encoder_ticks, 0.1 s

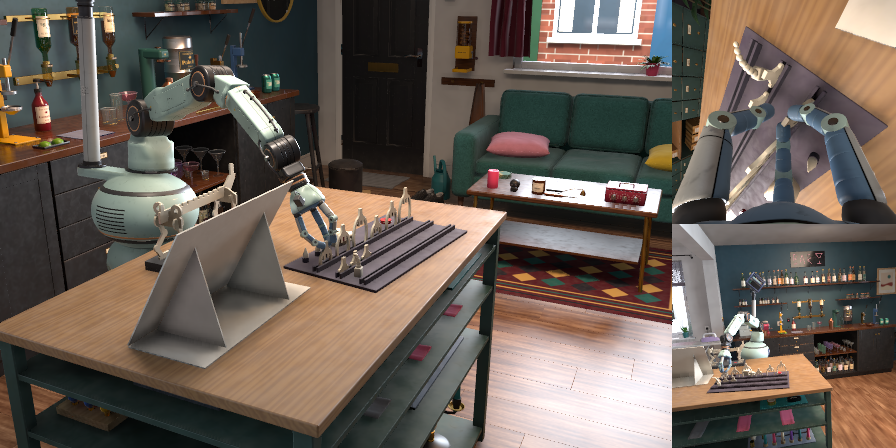R joints 109 64 58 23 28 152, -255 -763 80, -7 -54 -84, 11 83 -54, 17, tips 0 -21 146, 13 6 147, -12 6 147. Torso joints 307. Base. Camera -1714 -1543 683, 84 43 -32, 46 -89 0
3293,2780,2710,2309,2372,3780,17,0,-21,146,13,6,147,-12,6,147,307,0,0,2048

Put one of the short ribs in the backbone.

3293,2780,2710,2309,2372,3780,2,0,-20,147,5,6,144,-4,5,143,307,0,0,2048
